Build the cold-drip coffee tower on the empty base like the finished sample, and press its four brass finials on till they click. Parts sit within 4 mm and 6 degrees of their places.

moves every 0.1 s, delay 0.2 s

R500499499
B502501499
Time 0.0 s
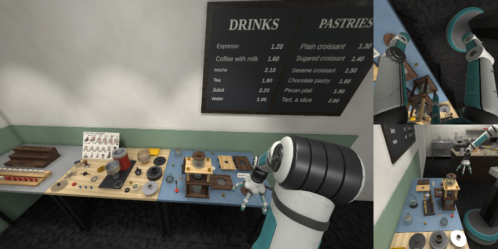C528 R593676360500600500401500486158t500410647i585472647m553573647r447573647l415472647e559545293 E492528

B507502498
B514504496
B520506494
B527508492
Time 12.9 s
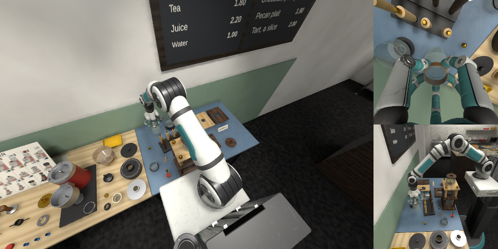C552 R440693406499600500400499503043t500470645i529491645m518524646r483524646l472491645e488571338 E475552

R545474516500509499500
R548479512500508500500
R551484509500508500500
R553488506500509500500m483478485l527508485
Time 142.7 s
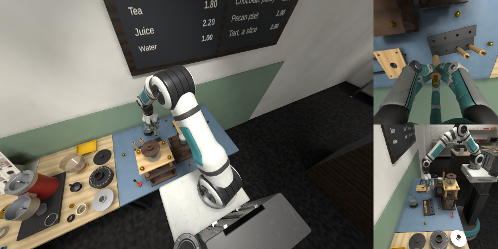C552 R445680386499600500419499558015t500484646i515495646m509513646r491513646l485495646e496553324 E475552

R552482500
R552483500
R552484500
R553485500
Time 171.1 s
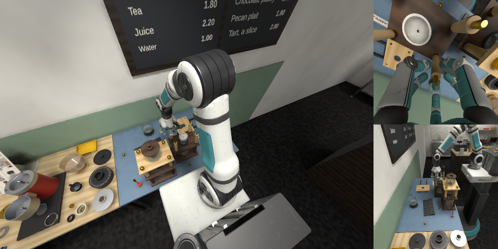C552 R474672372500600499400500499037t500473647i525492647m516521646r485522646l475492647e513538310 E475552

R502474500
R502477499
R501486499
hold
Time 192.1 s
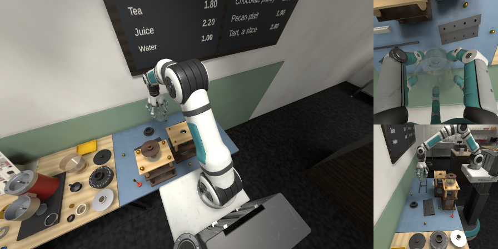C552 R456657403499600501419499559086t500449646i548484646m530541646r470541646l452484646e504549325 E475552

R540470479
R540473476
R538476473
R534481470499499499500
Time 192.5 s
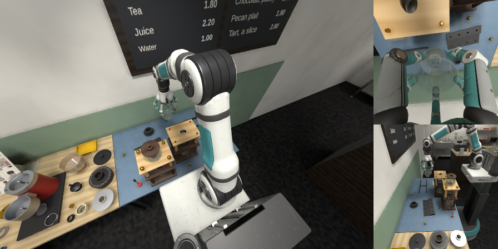C552 R472644395499600501419499559086t500449646i548484646m530541646r470541646l452484646e516539312 E475552

R530486468
R528493464
R526498461
R521504467
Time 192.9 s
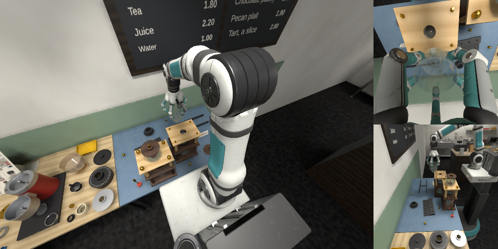C552 R487636383499600500418499558086t500449646i548484646m530541646r470541646l452484646e525533297 E475552

R515509476500500500500
R509513487
R504514495
R502509499
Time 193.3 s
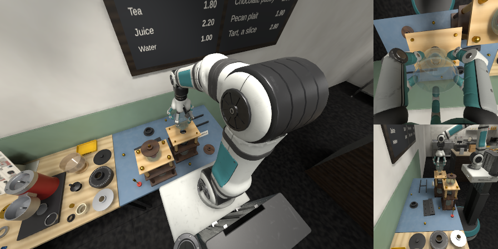C552 R495637370500600500418499558086t500449646i548484646m530541646r470541646l452484646e530531284 E475552

hold
hold
hold
R501500499
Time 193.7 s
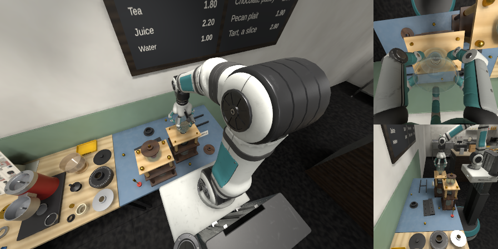C552 R497642368500600500418500558086t500449646i548484646m530541646r470541646l452484646e530531284 E475552

R501502499
R501503499
R501504499
R501505500
R501504500
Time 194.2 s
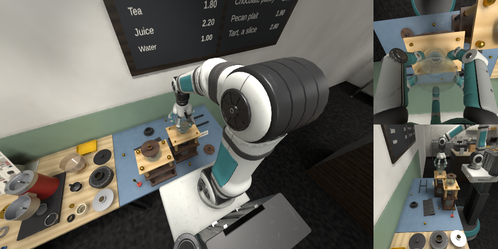C552 R497643367500600500418500558086t500449646i548484646m530541646r470541646l452484646e530531285 E475552

R501504500
R501504499i480507495r512481495
R501505499
R502505500
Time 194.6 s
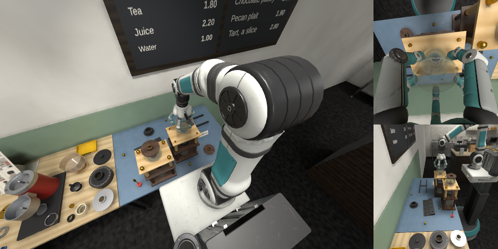C552 R497645367500600500418500558086t500449646i548484646m530541646r470541646l452484646e529531286 E475552

R502504500
R501504499
R501504499
R501505499
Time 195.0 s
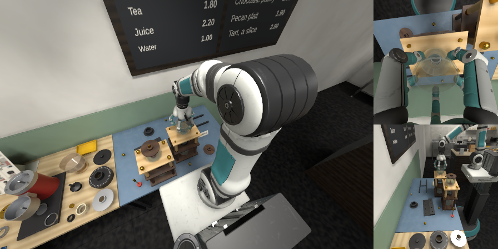C552 R497648367500600500418500558086t500449646i548484646m530541646r470541646l452484646e529531287 E475552

R501504500
R501502500
hold
hold
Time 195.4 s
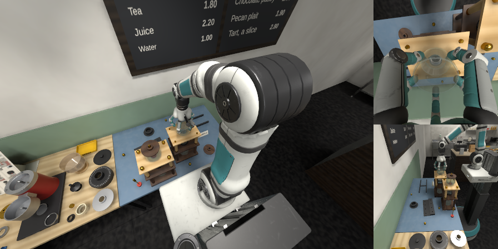C552 R497650367500600500418500558086t500449646i548484646m530541646r470541646l452484646e528531289 E475552

R501499500
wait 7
Rt500512498i484505497m490487497r509486497l516506497
Rt500504499i495502499m496495499r503495499l505502499
Rt500499500i501500500m501500500r500501500l499500500
Rm501500500
Rt500499500i501500500m501500500r500501500
Rt500499500m500501500l499500500
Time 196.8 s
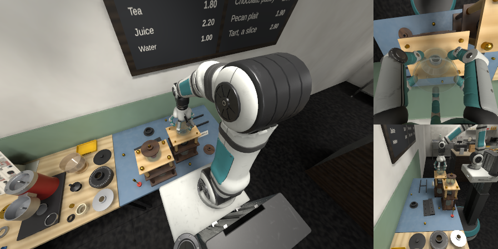C552 R496650368500600500418500558089t500448646i550484646m531543646r469543647l450484647e528531289 E475552

Rt500497500i502499500m501502500r498502500l497499500
Rt500493500i506498500m504505500r496505500l493498500
Rt500492500i509497500m505507500r494507500l492497500
Ri507498500m504505500r496505500l494498500
Ri503499500
hold
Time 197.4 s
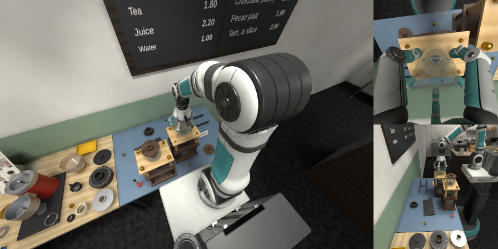C552 R496650368500600500418500558101t500441646i555482646m534547647r466547647l444482647e528531289 E475552

hold
R502495499
R502489499
R502484499
R501483499
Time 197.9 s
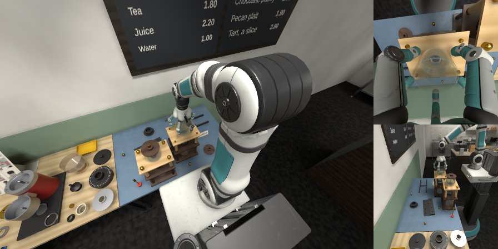C552 R497650367500600500418500558106t500439646i558481646m536549646r464550647l442481647e529531288 E475552

R501489499
R501495500
hold
hold
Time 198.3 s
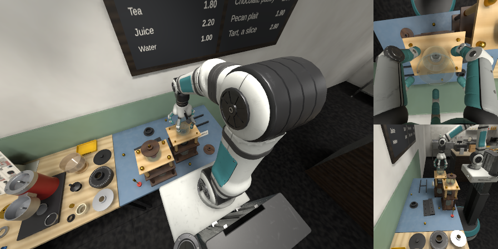C552 R497644367500600500418500558106t500439646i558481646m536549646r464550647l442481647e530531285 E475552

hold
hold
R496493498t500504500i496501500m498497500r502497500l503501500
R488487496500499500500t500507500i493502500m496494500r504494500l507502500
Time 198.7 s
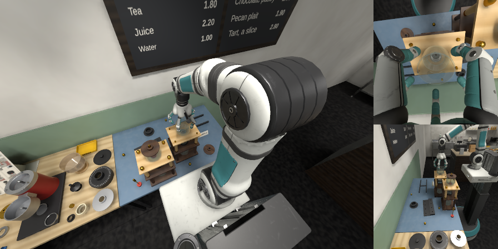C552 R497643367500600500418500558106t500439646i558481646m536549646r464550647l442481647e530531285 E475552

R475486493500497500500t500510500i490503500m494492500r506492500l510503500
R462489490500496500500t500511500i489503500m493491500r507491500l511503500
R453491488500495500500t500512500i489504500m493490500r507490500l511504500
R450493486500495500500t500512500i489504500m493490500r507490500l511504500
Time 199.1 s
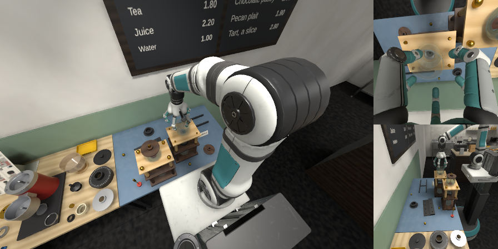C552 R488639365500600500417500556092t500447647i551483646m532544646r468544647l449483647e530531284 E475552

R448495486500494501500t500512500i489504500m493490500r507490500l512504500
R448497486499494501500t500511500i489504500m493491500r507490500l512504500
R449499485499494501500t500511500i489503500m493491500r507490500l512504500
R449501484500493501500t500511500i488503500m493490500r507490500l511503500
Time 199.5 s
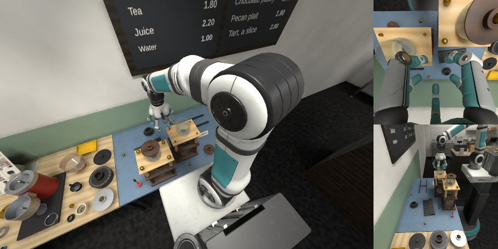C552 R466636360500600501413500549063t500461647i538488647m524532647r476533647l462488647e526531287 E475552

R450504482500493501500t500511500i488503500m493490500r507490500l511503500
R452506480500493501500t500503499i496502498m497496498r503496498l505501498
R455509477500493501500t500510496i487505494m492489494r509488494l515505494
R458513475500493501500t500502500i498501500m499498500r502498500l502501500
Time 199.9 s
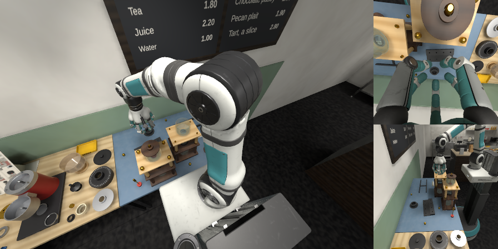C552 R443638352501600500408500540036t500475647i525491647m516522647r484521647l474492647e517533292 E475552

R462517472500493501500t500502500i498501500m499498500r502498500l502501500
R466520470500493501500t500507497i490503495m494491495r506492495l510503495
R471523467499492501500t500499501i501499501m500501501r499501501l499500501
R475527466499492501500t500502499i497501499m498498499r502497499l503501499
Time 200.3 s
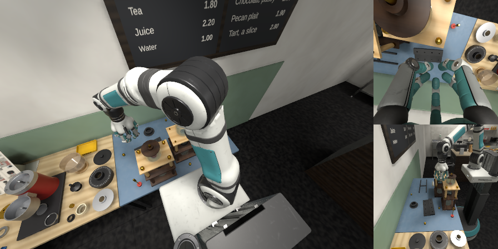C552 R425644341501600501405500530027t500478645i521494645m513517645r488517645l480493645e506536295 E475552

R479530464500493501500t500507497i491503496m494492496r506491495l510503495
R482533463500494501500t500498501i503499502m502503502r498502502l497499502
R486536463500493500500t500495503i506498504m504505504r496506504l494498504
R490538465500493500500i509497505l490497505
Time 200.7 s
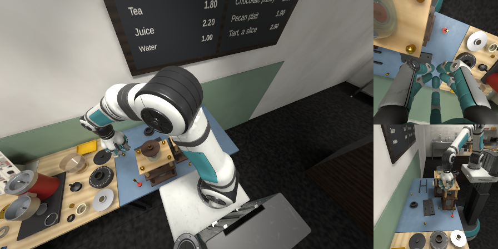C552 R414657326500600500402500519012t500485643i513496642m508511642r493510642l488496642e496540294 E475552

R496539468499494501500r497505502
R503538473499495501500
R512538479500495501500
R518538484500495500500
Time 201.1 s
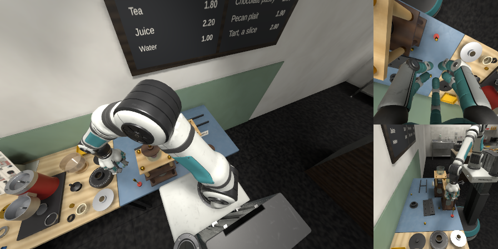C552 R410674311500600500400500509028t500478647i521493647m513518647r487518647l479493647e486545292 E475552

R520540487500496500500
R518541490500496501500
R512534494
R506523497500499500500
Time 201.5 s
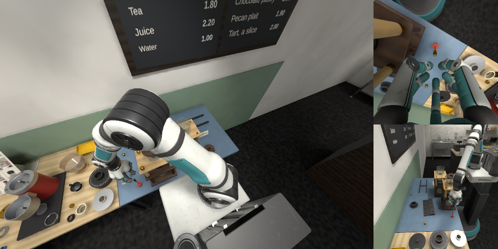C552 R417692305500600500400500503029t500477647i521493647m513518647r487518646l479493647e480549291 E475552

R503511499
hold
R502499500
hold
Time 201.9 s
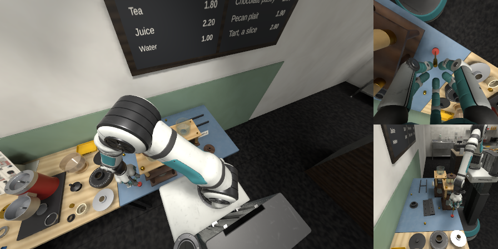C552 R419701304500600500400500501029t500477647i521493647m513518647r487518646l479493647e475553291 E475552

R501500500
R502506500
R503512500
R502517500
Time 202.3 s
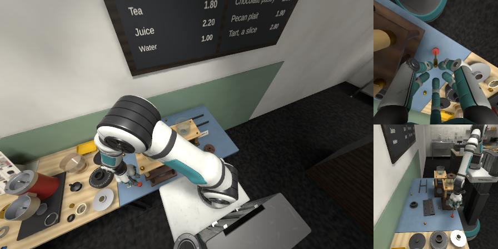C552 R419701304500600500400500501029t500477647i521493647m513518647r487518646l479493647e475553292 E475552

R502518500
R502516499
R501513499
R501507499
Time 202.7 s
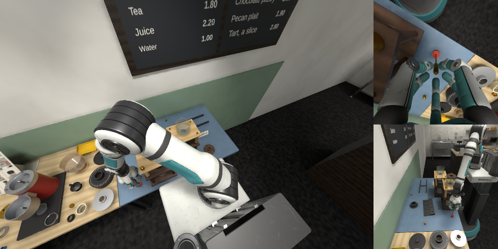C552 R419709304500600500400500501029t500477647i521493647m513518647r487518646l479493647e471557293 E475552

R501501500
hold
hold
Rt500502500i498500500m498498500r501499500l502501500
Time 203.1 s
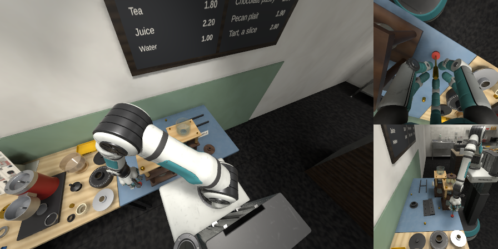C552 R419712304500600500400500501029t500477647i521493647m513518647r487518646l479493647e468560293 E475552

Rt500506500i495501500m497496500r503496500l505502500
Rm496495500
Rt500506500i495502500m496495500r503496500l505502500
Rt500506500i495502500m496495500r503496500l505502500
Rt500506500i495502500m496495500r503496500l505502500
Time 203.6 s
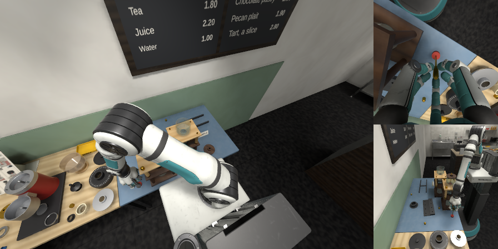C552 R419712304500600500400500501022t500482647i518494647m511515647r489516647l482494647e468560293 E475552

Rt500505500i495502500m497495500r503496500l506502500
Ri495502500m498497499r503495500
Rt500505497i494502496m495493495r503495496l506502496
Rt500509494i489504492m491488491r507490492l512504492
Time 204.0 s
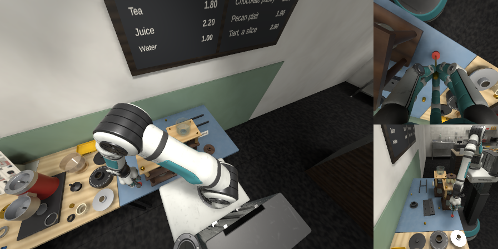C552 R419712304500600500400500501011t500488648i513496647m508511648r492512647l487496647e468560293 E475552

R501499500t500509494
R500491500t500510494i489504493m491488491r507490492l513504492
R499481499t500511493i487504492m490486489r509488491l515505490
R496468499
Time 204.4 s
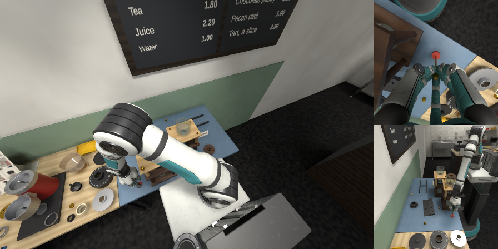C552 R419712304500600500400500501008t500489647i511496646m507510647r493511646l488496647e468560293 E475552

R492458498
R486452498500501500500m489486489
R483450498
R483450499499502500500
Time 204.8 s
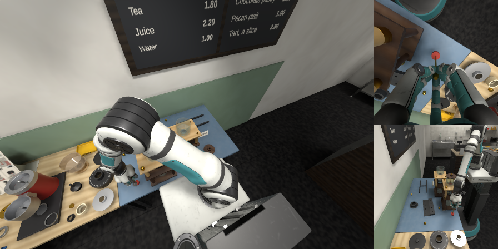C552 R417699303500600500400500501008t500489646i511496646m507509647r493511646l489496646e475553291 E475552

R485451500
R490452505500501500500
R495453509500501500500
R500453514500502500500
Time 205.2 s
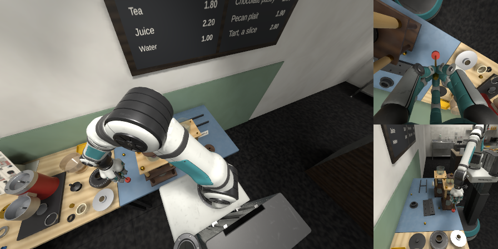C552 R409678303500600500400500503008t500489646i511496646m507509647r493511646l488496646e484546289 E475552

R505453519500502500500
R510453523500502500500
R514454526500502499500
R516455528500502499500
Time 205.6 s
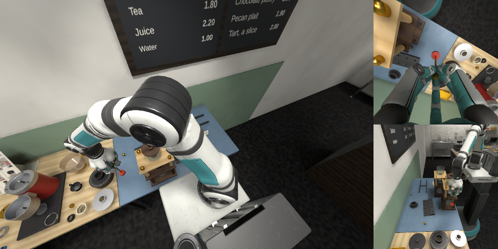C552 R408658309500600500400500506008t500489646i511496646m507509647r493511646l488496646e493540289 E475552

R518457529500502500500
R521460530501502500500
R523461531501502500500
R525462531500502500500
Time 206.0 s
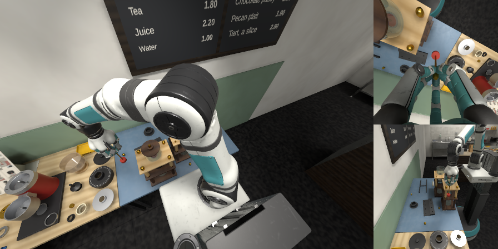C552 R415638321500600499400500509008t500489646i511496646m507509647r493511646l488496646e504536290 E475552

R527463531500502499500
R530466530500502499500
R533468529501502500500
R537472528501502500500
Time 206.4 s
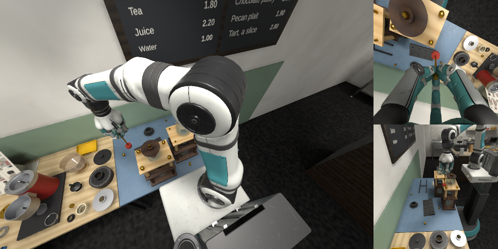C552 R425622335500600500401500512008t500489646i511496646m507509647r493511646l488496646e513533289 E475552

R540475527500502499500
R542479525500502499500
R544483523t500511493i488504493r508487491
R547488520500502500500
